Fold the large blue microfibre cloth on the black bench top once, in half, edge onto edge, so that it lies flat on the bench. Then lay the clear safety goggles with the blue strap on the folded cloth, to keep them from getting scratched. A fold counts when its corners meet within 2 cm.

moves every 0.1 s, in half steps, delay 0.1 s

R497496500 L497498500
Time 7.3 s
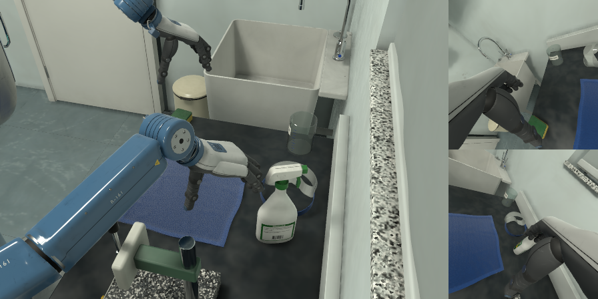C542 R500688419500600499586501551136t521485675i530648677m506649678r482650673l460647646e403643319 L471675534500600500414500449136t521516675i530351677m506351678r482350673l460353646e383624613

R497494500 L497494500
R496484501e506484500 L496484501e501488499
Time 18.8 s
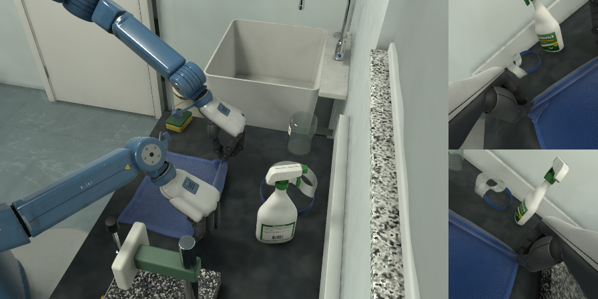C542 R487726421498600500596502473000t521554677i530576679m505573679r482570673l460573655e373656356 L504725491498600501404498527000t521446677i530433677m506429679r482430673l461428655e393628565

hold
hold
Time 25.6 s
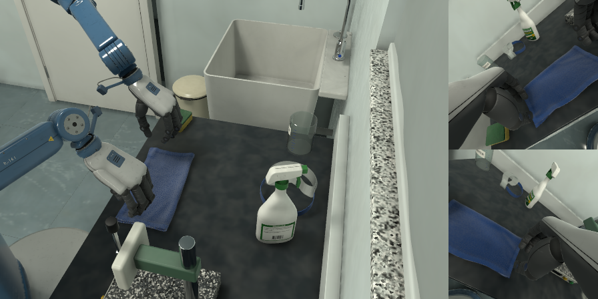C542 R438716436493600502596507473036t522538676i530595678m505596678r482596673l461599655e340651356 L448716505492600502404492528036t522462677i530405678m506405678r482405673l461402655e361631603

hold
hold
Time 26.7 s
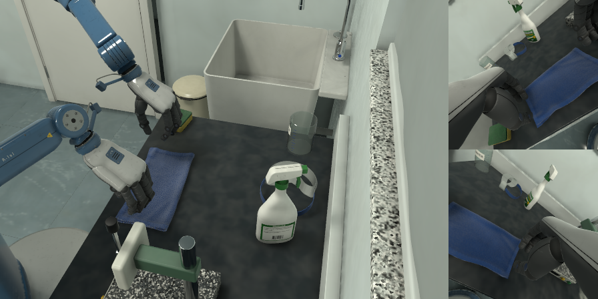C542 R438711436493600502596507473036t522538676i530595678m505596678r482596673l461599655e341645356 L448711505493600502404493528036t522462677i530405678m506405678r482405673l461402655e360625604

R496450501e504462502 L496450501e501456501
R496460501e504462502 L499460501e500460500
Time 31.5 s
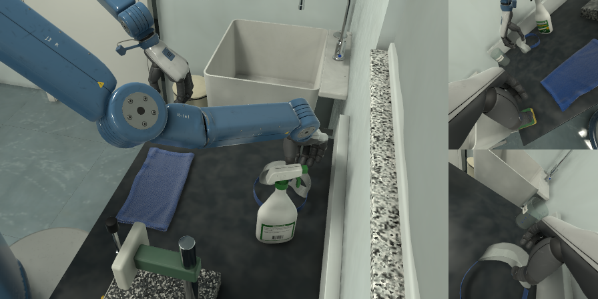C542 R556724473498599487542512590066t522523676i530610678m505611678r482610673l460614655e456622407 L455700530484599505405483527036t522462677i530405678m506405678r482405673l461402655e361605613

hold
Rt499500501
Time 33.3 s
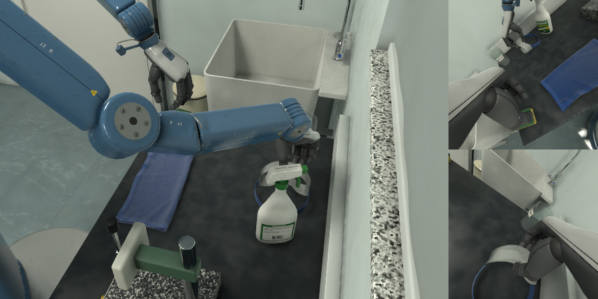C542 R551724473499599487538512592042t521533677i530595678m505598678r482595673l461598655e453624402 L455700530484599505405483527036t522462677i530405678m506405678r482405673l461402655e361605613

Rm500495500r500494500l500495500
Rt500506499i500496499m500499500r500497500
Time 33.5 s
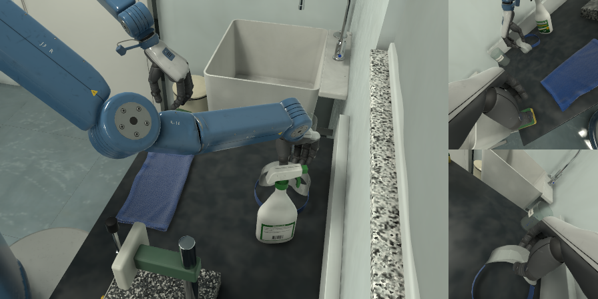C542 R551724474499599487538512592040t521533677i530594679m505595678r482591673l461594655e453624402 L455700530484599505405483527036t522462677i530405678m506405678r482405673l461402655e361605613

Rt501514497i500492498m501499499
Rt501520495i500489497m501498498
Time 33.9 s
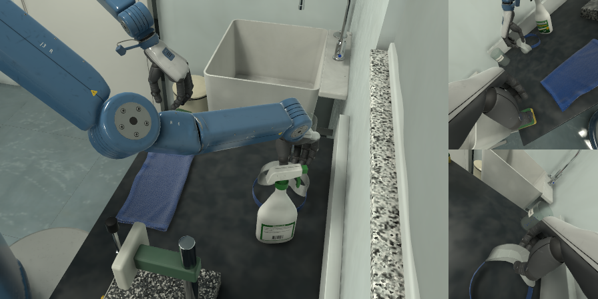C542 R551724474498599487538512592036t521537676i530594678m506595678r482589673l461592655e453624401 L455700530484599505405483527036t522462677i530405678m506405678r482405673l461402655e361605613

R497458500
R499444499
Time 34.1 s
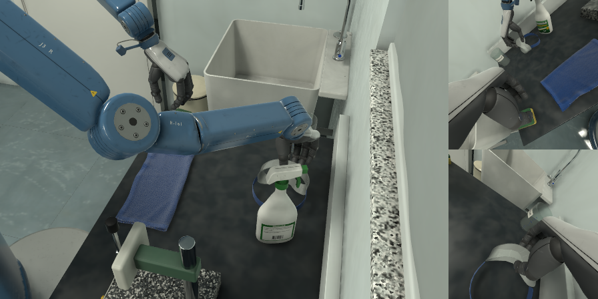C542 R551721474499599487538512592035t521538676i530594679m506594678r482588673l461591655e453623399 L455700530484599505405483527036t522462677i530405678m506405678r482405673l461402655e361605613

R496444498r501497499
R496454501
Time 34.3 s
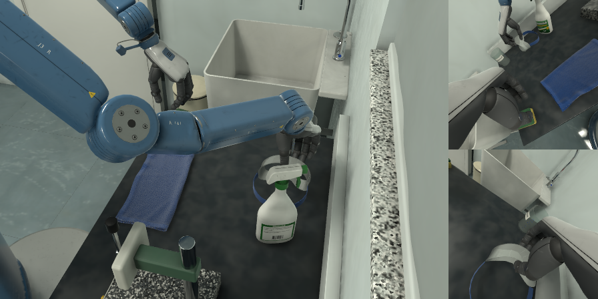C542 R551714474499599487538512592035t521538676i530594679m506594678r482588673l461591655e454622396 L455700530484599505405483527036t522462677i530405678m506405678r482405673l461402655e361605613

R497472500
R499486501
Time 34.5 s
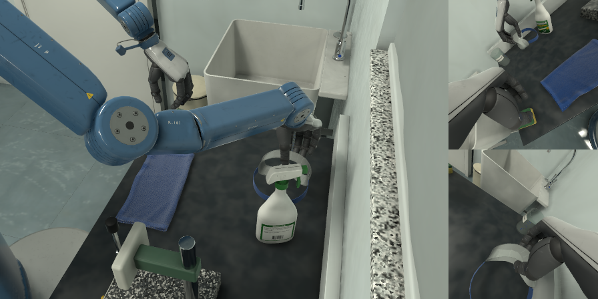C542 R551711474499599487538512592035t521537676i530594679m506594678r482587673l461591655e454621394 L455700530484599505405483527036t522462677i530405678m506405678r482405673l461402655e361605613

hold
hold
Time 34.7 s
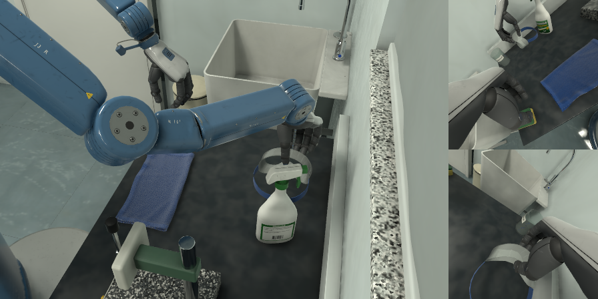C542 R551710474499599487538512592035t521537676i530594679m506594677r482587673l461591655e454621394 L455700530484599505405483527036t522462677i530405678m506405678r482405673l461402655e361605613

hold
R474494501
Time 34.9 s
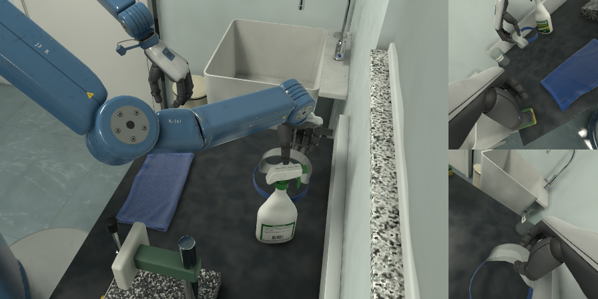C542 R551710474499599487538512592035t521537676i530594679m506594677r482587673l461591655e454621394 L455700530484599505405483527036t522462677i530405678m506405678r482405673l461402655e361605613

R450492504
R425494505500498500500
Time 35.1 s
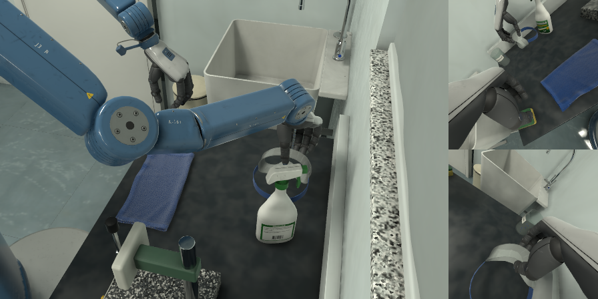C542 R549710474499599487538512592035t521537676i530594679m506594677r482587673l461591655e453621393 L455700530484599505405483527036t522462677i530405678m506405678r482405673l461402655e361605613

R406490508
R393492509
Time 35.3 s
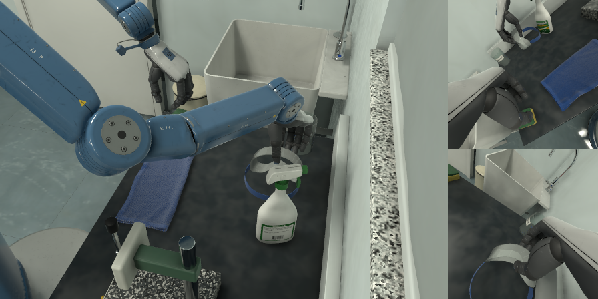C542 R542709475499599487538512592035t521537676i530594679m506594677r482587673l461591655e450623387 L455700530484599505405483527036t522462677i530405678m506405678r482405673l461402655e361605613

R390492509
R389494510
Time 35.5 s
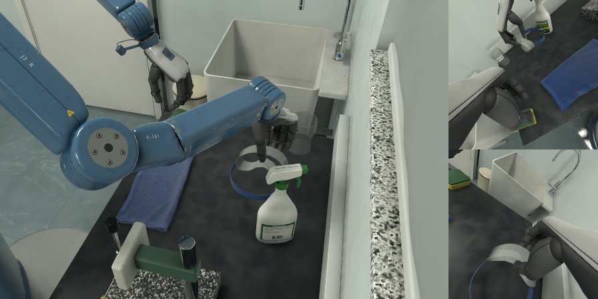C542 R531708476500599487538512592035t522537676i530594679m506594677r482587673l461591655e445624380 L455700530484599505405483527036t522462677i530405678m506405678r482405673l461402655e361605613

R387494512
R387496512
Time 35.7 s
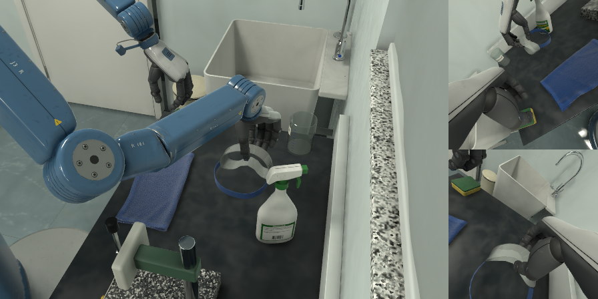C542 R516708477500599487538512592035t522537676i530594679m506594677r482587673l461591655e437626372 L455700530484599505405483527036t522462677i530405678m506405678r482405673l461402655e361605613

R388498509
R388502509
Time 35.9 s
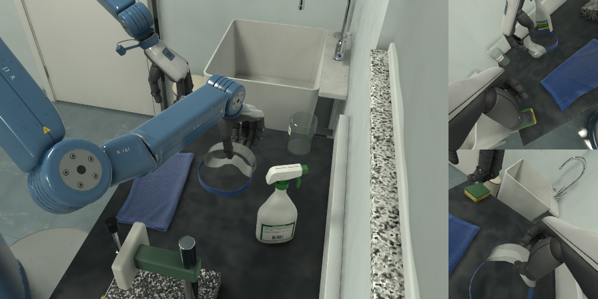C542 R507707478500599487538512592035t522537676i530594679m506594677r482587673l461591655e435627370 L455700530484599505405483527036t522462677i530405678m506405678r482405673l461402655e361605613

R389504510
R389506510500500503500
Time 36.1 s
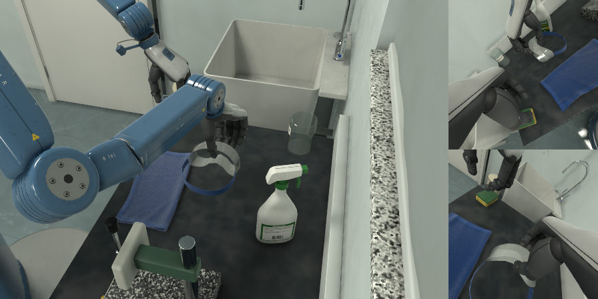C542 R495708479500599488538512592035t522537676i530594679m506594677r482587673l461591655e430628366 L455700530484599505405483527036t522462677i530405678m506405678r482405673l461402655e361605613

R389506510
R389508510
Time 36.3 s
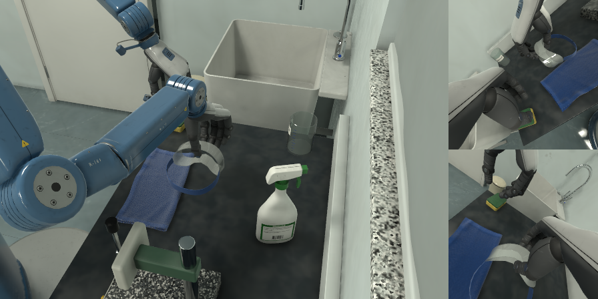C542 R480709480500599488538512592035t522537676i530594679m506594677r482587673l461591655e422630362 L455700530484599505405483527036t522462677i530405678m506405678r482405673l461402655e361605613

R393510512
R410518510
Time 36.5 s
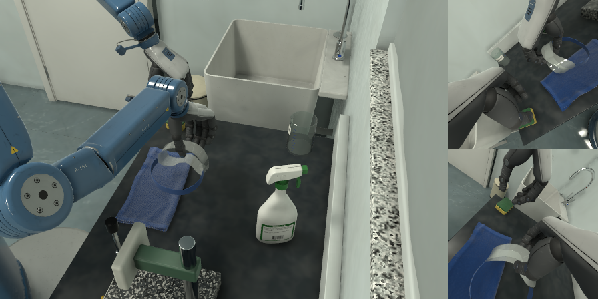C542 R469710482499599488538512592035t522537676i530594679m506594677r482587673l461591655e416633360 L455700530484599505405483527036t522462677i530405678m506405678r482405673l461402655e361605613

R432528507t502517496i500486496r500499499
R456536504
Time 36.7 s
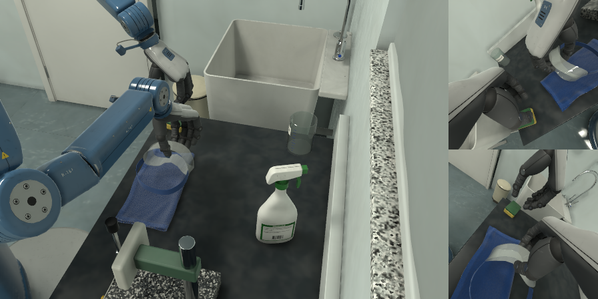C542 R461711482499599488538512592035t522537676i530594679m506594677r483587673l461591655e414634360 L455700530484599505405483527036t522462677i530405678m506405678r482405673l461402655e361605613

R477536504
R490532501
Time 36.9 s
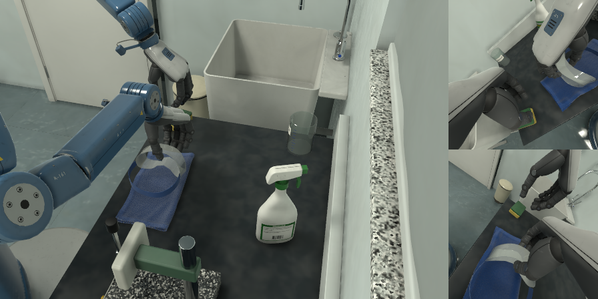C542 R456715483499599487538512592035t522537676i531593678m506594677r482587672l461591655e410636361 L455700530484599505405483527036t522462677i530405678m506405678r482405673l461402655e361605613

R497524500
R497510500
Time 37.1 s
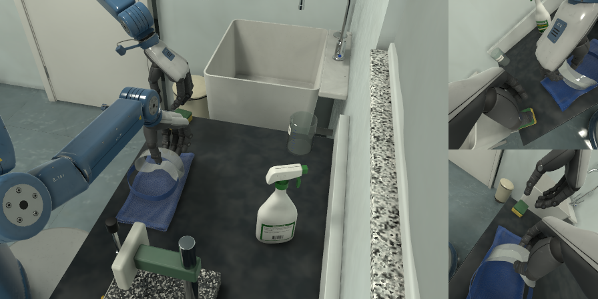C542 R455719483499599487538512592035t522537676i531593678m506594677r482587672l461591655e409637361 L455700530484599505405483527036t522462677i530405678m506405678r482405673l461402655e361605613

R497500500
hold
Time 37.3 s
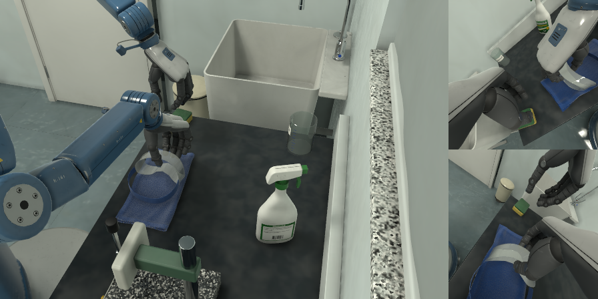C542 R455721483499599487538512592035t522537676i531593678m506594677r482587672l461591655e409637362 L455700530484599505405483527036t522462677i530405678m506405678r482405673l461402655e361605613

hold
Rt500509498i499493498m500498499
Rt501500500i500499500m500499500r500499500
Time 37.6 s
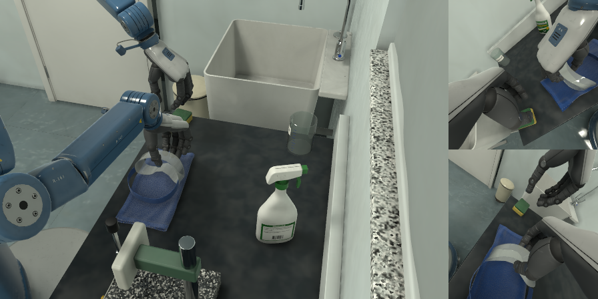C542 R455721483499599487538512592035t522537676i531593678m506594677r482587672l461591655e409637362 L455700530484599505405483527036t522462677i530405678m506405678r482405673l461402655e361605613

Rt500499500i500501500m500501500r500501500l500501500
hold
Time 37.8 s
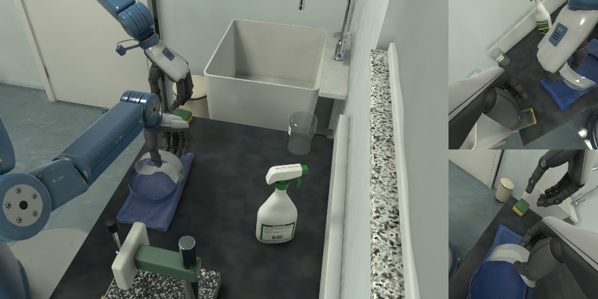C542 R455721483499599487538512592037t522535677i530594679m506594677r482587672l461591655e409637362 L455700530484599505405483527036t522462677i530405678m506405678r482405673l461402655e361605613

Rt500500499i500501500m500502500r500502500l500502500
Rt500499500i500501500m500502500r500502500l500502500
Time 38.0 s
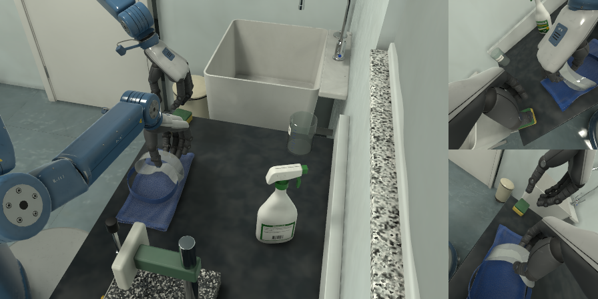C542 R455721483499599487538512592039t522535676i531595679m506595677r482588672l461591655e409637362 L455700530484599505405483527036t522462677i530405678m506405678r482405673l461402655e361605613

Rt500496500i500505500m500505500r500506500l500505500
Rt499492500i500510499m500508500r500512500l500512500
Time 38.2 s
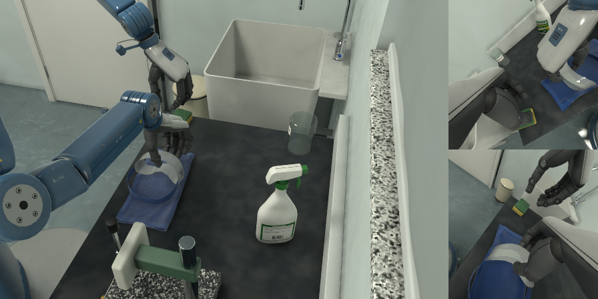C542 R455721483499599487538512592041t522534676i531596679m506596677r482590672l461593655e409637362 L455700530484599505405483527036t522462677i530405678m506405678r482405673l461402655e361605613

Rt499491500i499511499m500511500r500517500l500517500
Rt499490500i499511499m500511500r500515500l500517500
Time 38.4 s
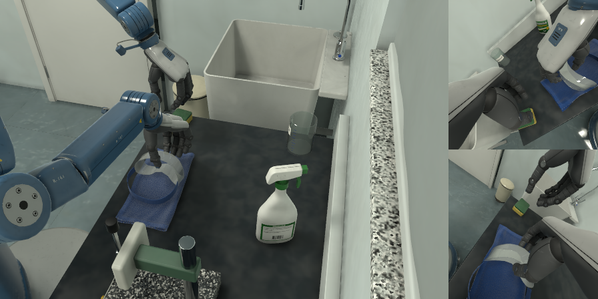C542 R455721483499599487538512592056t521527676i530605678m506604678r482601672l461605655e409637362 L455700530484599505405483527036t522462677i530405678m506405678r482405673l461402655e361605613

Rt500492500i500509500m500509500r500513500l500512500
hold
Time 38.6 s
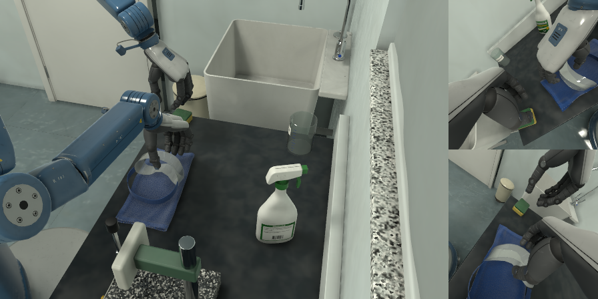C542 R455721483499599487538512592068t521522676i530611678m506611678r482610672l461614655e409637362 L455700530484599505405483527036t522462677i530405678m506405678r482405673l461402655e361605613

Rt500498500
hold
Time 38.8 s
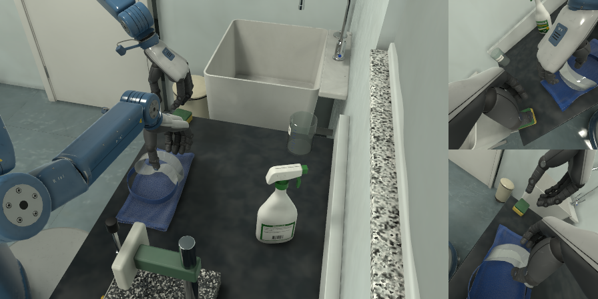C542 R455721483499599487538512592072t521520676i530613678m506613678r482614672l461616655e409637362 L455700530484599505405483527036t522462677i530405678m506405678r482405673l461402655e361605613

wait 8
R499490501
R499474501
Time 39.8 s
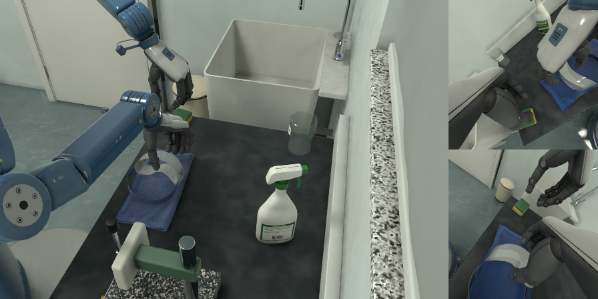C542 R455721483499599487538512592072t521519676i530613678m506613678r482614672l461616655e409637362 L455700530484599505405483527036t522462677i530405678m506405678r482405673l461402655e361605613

R497454500
R497440500
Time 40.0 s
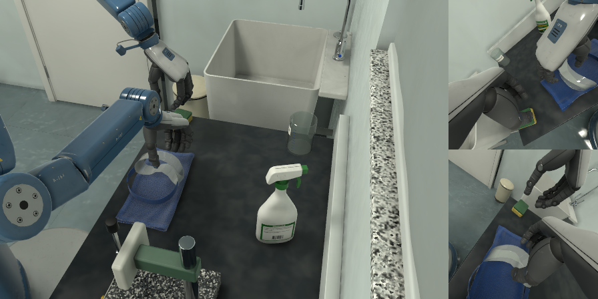C542 R456716483499599488538512592072t521520676i530613678m506613678r482614672l461616655e410636361 L455700530484599505405483527036t522462677i530405678m506405678r482405673l461402655e361605613

R492434494
R484434488
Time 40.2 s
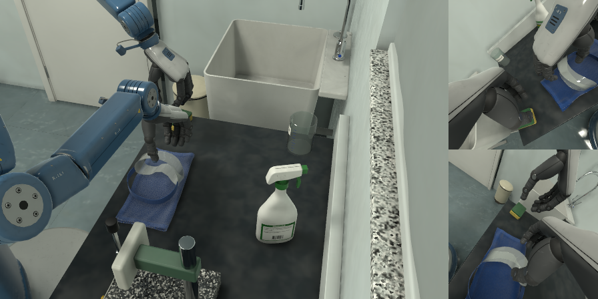C542 R456711483499599488538512592072t521520676i530613678m506613678r482614672l461616655e410635360 L455700530484599505405483527036t522462677i530405678m506405678r482405673l461402655e361605613

R472434477
R460436461
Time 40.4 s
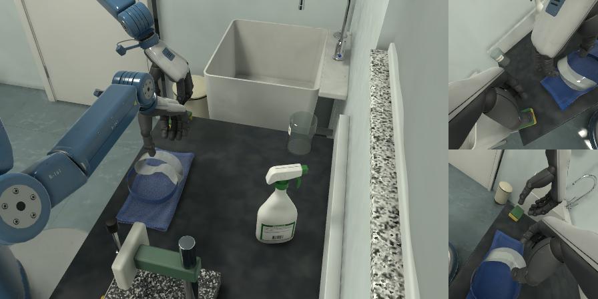C542 R454704481499599488538512592072t521520676i530613678m506613678r482614672l461616655e411633357 L455700530484599505405483527036t522462677i530405678m506405678r482405673l461402655e361605613

R449438452
R450444453
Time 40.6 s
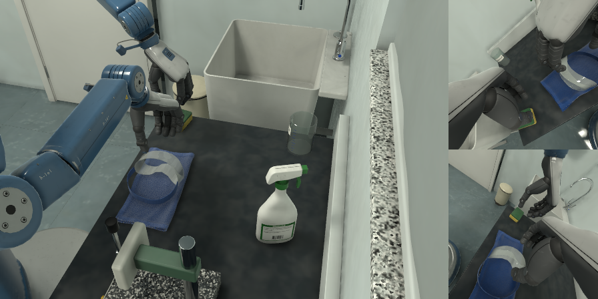C542 R448695475500599488538511592072t521520676i530613678m506613678r482614672l461616655e410626348 L455700530484599505405483527036t522462677i530405678m506405678r482405673l461402655e361605613

R457454463
R469468474
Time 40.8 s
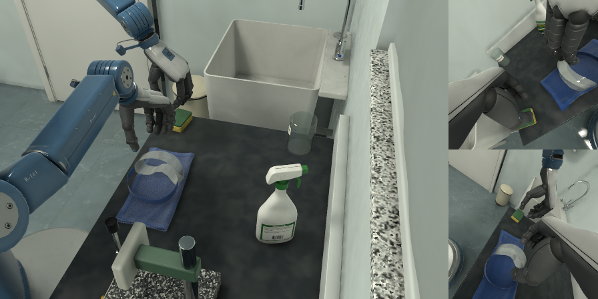C542 R443690471500599488538511592072t521520676i530613678m506613678r482614672l461616655e409622343 L455700530484599505405483527036t522462677i530405678m506405678r482405673l461402655e361605613

R481482485
R492492494
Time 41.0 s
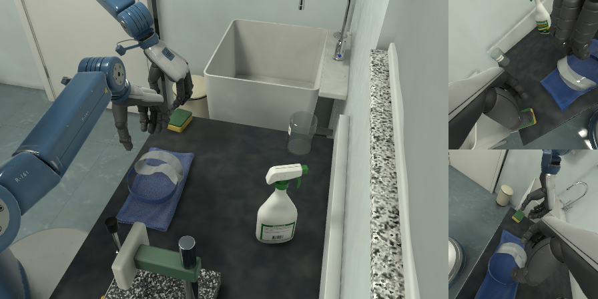C542 R441688469499599488538511592072t521520676i530613678m506613678r482614672l461616655e409620341 L455700530484599505405483527036t522462677i530405678m506405678r482405673l461402655e361605613

hold
R497498500
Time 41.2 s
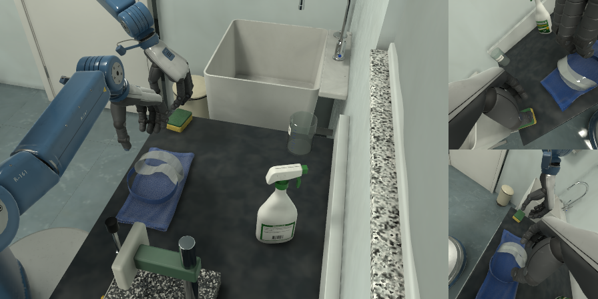C542 R441687469499599488538512592072t521520676i530613678m506613678r482614672l461616655e409620341 L455700530484599505405483527036t522462677i530405678m506405678r482405673l461402655e361605613

hold
hold
hold
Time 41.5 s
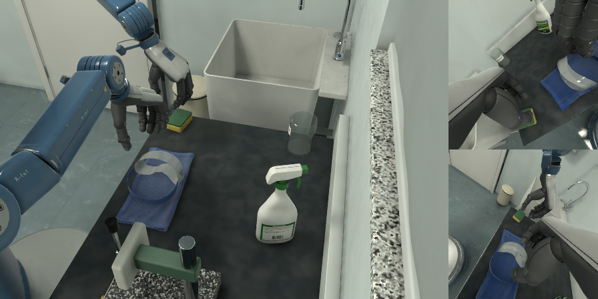C542 R441687469499599487537512592072t521520676i530613678m506613678r482614672l461616655e409620341 L455700530484599505405483527036t522462677i530405678m506405678r482405673l461402655e361605613

R496500501
hold
hold
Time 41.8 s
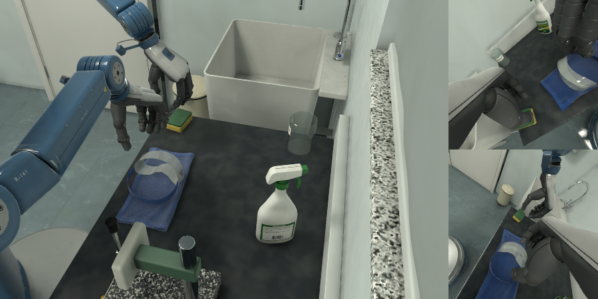C542 R441687469499599487537512592072t521520676i530613678m506613678r482614672l461616655e409620341 L455700530484599505405483527036t522462677i530405678m506405678r482405673l461402655e361605613

R497498500
hold
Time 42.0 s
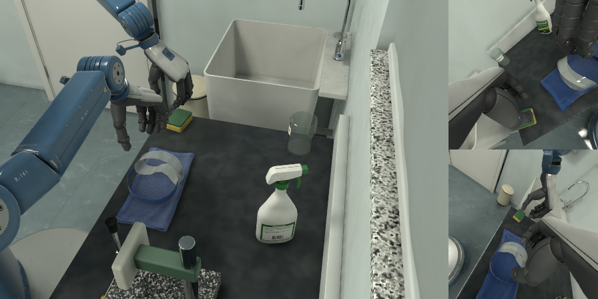C542 R441688469499599487537512592072t521520676i530613678m506613678r482614672l461616655e409620341 L455700530484599505405483527036t522462677i530405678m506405678r482405673l461402655e361605613

hold
hold
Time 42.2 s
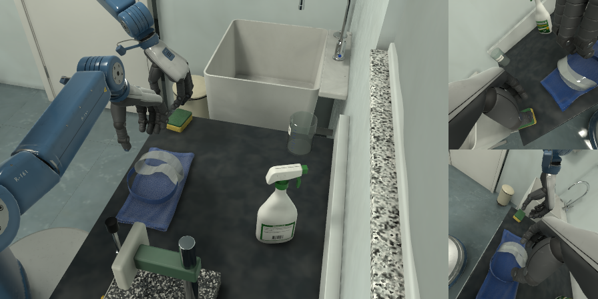C542 R441688469499599487537512592072t521520676i530613678m506613678r482614672l461616655e409620341 L455700530484599505405483527036t522462677i530405678m506405678r482405673l461402655e361605613

hold
hold
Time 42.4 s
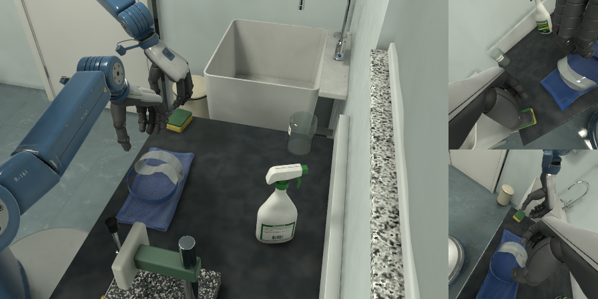C542 R441688469499599487537512592072t521520676i530613678m506613678r482614672l461616655e409620341 L455700530484599505405483527036t522462677i530405678m506405678r482405673l461402655e361605613

hold
hold
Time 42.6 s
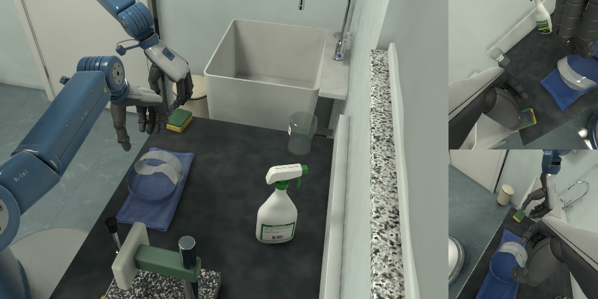C542 R441688469499599487537512592072t521520676i530613678m506613678r482614672l461616655e409620341 L455700530484599505405483527036t522462677i530405678m506405678r482405673l461402655e361605613

done
